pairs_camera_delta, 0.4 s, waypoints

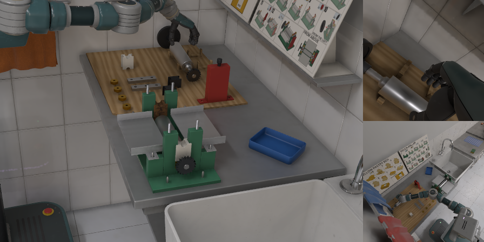R 2 -321 2073, -7 82 57, 92 -17 36, 65, tips 15 7 124, 21 87 125, 4 87 125, -12 87 122, -28 89 109. Base. Camera 1739, 6 -86 -51

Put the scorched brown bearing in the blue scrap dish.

position x=-2 y=+2 z=-15 rotation rx=+0.1 ry=-2.2 rz=-1.2 grip=-11 thumb thumb_x=+0 thumb_y=+8 thumb_z=+0 index index_x=+0 index_y=-8 index_z=+0 middle middle_x=+0 middle_y=-7 middle_z=+0 ring ring_x=+0 ring_y=-6 ring_z=+0 little little_x=+0 little_y=-6 little_z=+0 | base forward=+0 left=+0 turn_left=+0.0
